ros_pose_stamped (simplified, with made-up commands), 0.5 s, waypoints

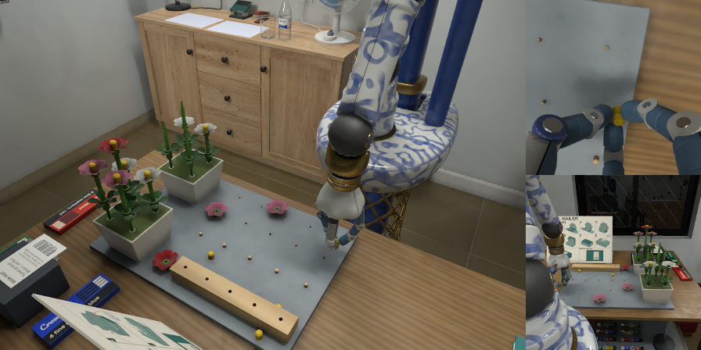R 422 84 843, 1 0 -100, 38 92 0, 9, tips 0 -9 147, 14 8 147, -11 6 147. Base. Camera 968 263 1426, -67 -44 -60, -54 84 -1
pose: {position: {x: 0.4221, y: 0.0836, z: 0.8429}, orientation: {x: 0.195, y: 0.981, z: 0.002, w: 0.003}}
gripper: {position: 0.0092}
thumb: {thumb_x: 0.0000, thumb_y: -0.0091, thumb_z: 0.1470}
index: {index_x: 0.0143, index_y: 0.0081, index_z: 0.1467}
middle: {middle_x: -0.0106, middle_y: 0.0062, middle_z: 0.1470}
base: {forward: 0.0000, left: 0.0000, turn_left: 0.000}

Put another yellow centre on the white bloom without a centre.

pose: {position: {x: 0.4162, y: 0.0098, z: 0.9292}, orientation: {x: 0.225, y: 0.974, z: -0.002, w: -0.001}}
gripper: {position: 0.0000}
thumb: {thumb_x: 0.0000, thumb_y: -0.0065, thumb_z: 0.1457}
index: {index_x: 0.0113, index_y: 0.0062, index_z: 0.1452}
middle: {middle_x: -0.0072, middle_y: 0.0044, middle_z: 0.1454}
